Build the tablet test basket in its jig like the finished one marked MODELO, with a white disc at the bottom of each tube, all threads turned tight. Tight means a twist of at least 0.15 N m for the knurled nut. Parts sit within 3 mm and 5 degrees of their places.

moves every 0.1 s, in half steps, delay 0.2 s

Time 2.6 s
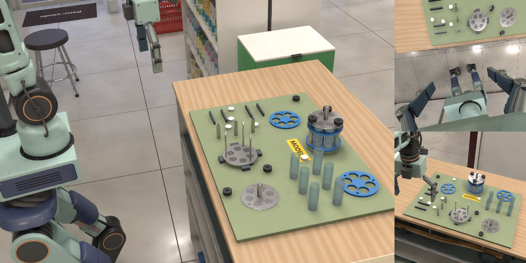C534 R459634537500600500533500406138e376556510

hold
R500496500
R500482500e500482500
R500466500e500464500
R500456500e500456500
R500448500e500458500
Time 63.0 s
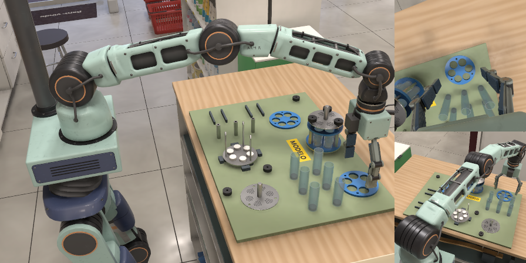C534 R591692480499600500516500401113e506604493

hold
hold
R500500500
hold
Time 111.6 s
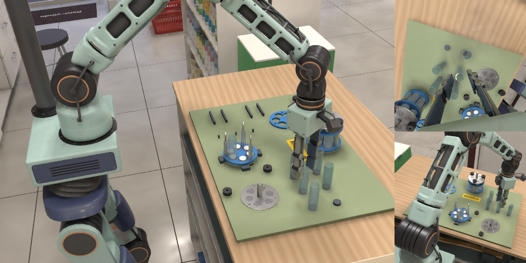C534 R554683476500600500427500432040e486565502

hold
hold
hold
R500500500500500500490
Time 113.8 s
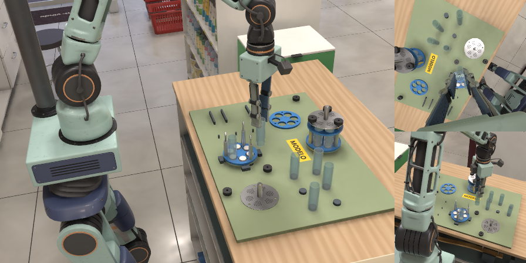C534 R527658500500600500438500422023e455543509

R474496528
R486512514
R495524505
R498526500
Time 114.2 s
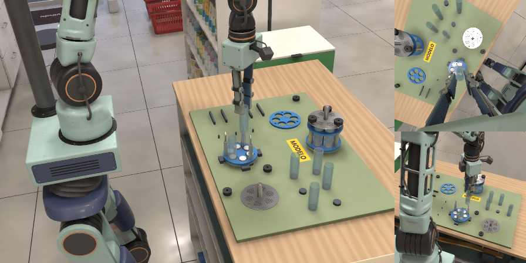C534 R519655508500600499440499420023e444539508

R500518500
R502508500
hold
hold
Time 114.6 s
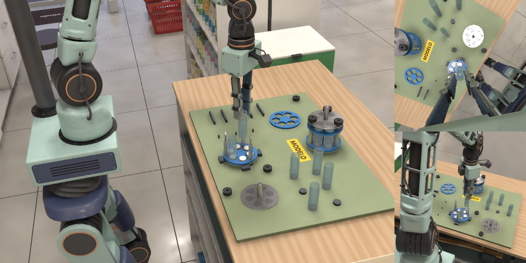C534 R518660509499600500440499420023e446539509

hold
R500510500500500502500
R500524500501500504500
R502542502501500504500
R502552500
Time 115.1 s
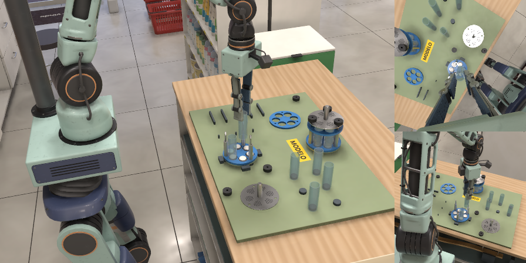C534 R518661508499600500440499420023e447540509

R500548500
R500534500
R500518500
R500508500
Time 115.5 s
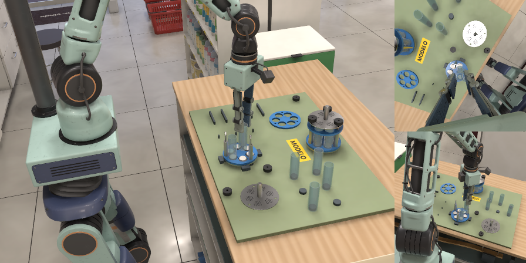C534 R519669508497600500440498420023e454543511

hold
hold
hold
R500502500
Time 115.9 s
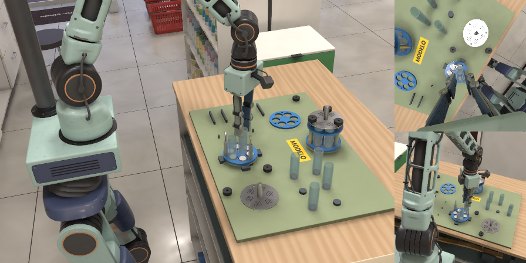C534 R519673509497600500440498420023e456544512

R500506500
R500508500
R500510500
R498510500
R500510500
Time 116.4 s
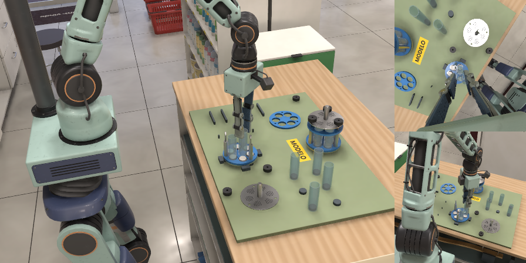C534 R519674509497600500440498420023e457544512

R500510500
R500512500
R500510500
R500510500
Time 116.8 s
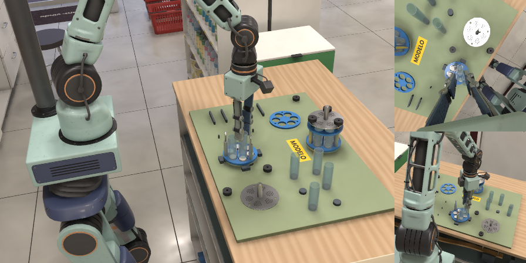C534 R519677509497600500440498420023e458545512

R500508500
R500508500
R500508500
R500508500
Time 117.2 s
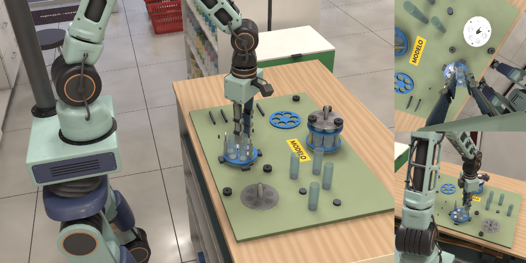C534 R519679509497600500440498420023e459545513

R500506500
hold
hold
R498500500
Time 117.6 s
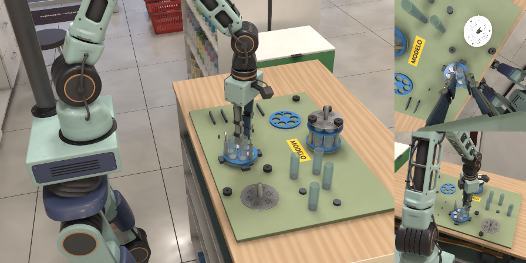C534 R519680508497600500440498420023e460546513

hold
R500500500500500500510
R500500500500500500508
hold
hold
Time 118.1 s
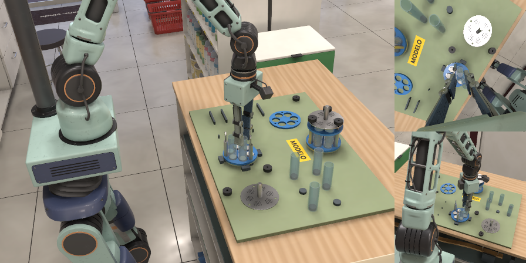C534 R518680509497600500440498420023e460546513

R500492500
R500478500
R509464495500494500500
R522454487500484498500
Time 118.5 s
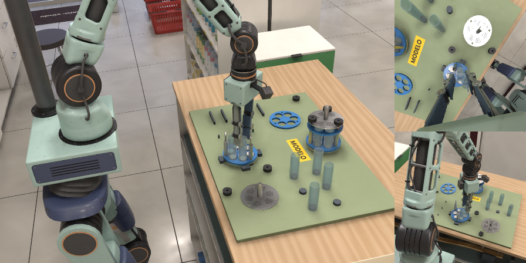C534 R518680508497600500440498420032e460546513

R543456474500474500503
R565468462502468500500
R580484454502464500500
R584494450500464500500
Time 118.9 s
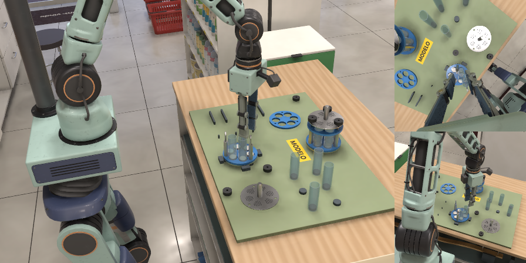C534 R522672507498600500447499415032e458544510

R586502450500464498504
R586508451500464498500
R584512450500464498500
R584516450500464498500e561552475
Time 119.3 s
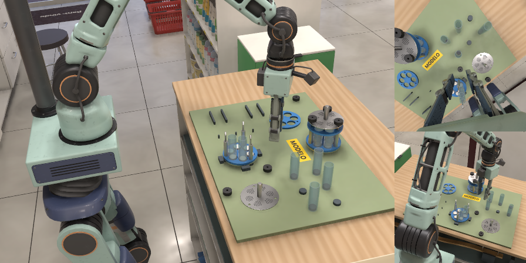C534 R541669495498600500475500403039e470551506

R582518452499464496503e557554476
R577522457499466496500
R563522463500474498500
R545522473500484498500
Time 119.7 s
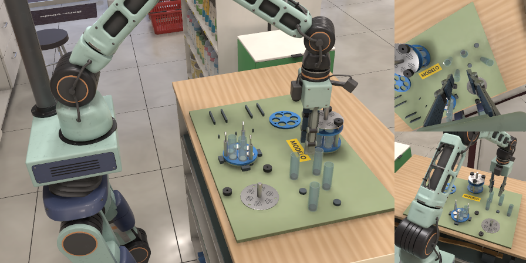C534 R560672485498600500502500400042e484563500

R526516486500492498500
hold
hold
hold
